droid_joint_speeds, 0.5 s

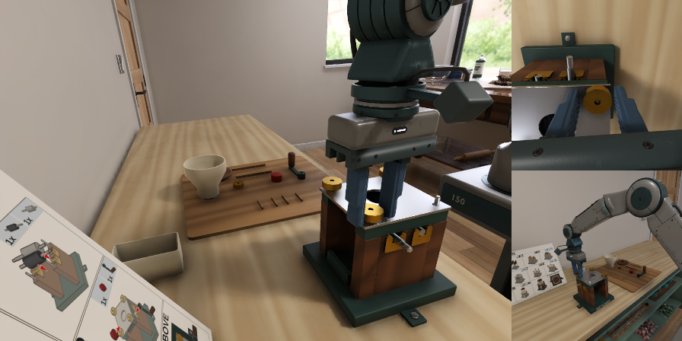R joints -17 31 -5 83 3 66 99, 609 131 156, 0 0 -100, 100 4 0, 37. Torso joints 491. Base. Camera 824 374 342, -25 -89 -39, -95 30 -6

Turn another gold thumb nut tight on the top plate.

[0.32, 0.00, 0.47, 0.00, -0.27, 0.00, -1.84, 0.66, -0.001, 0.000, 0.000, 0.000]
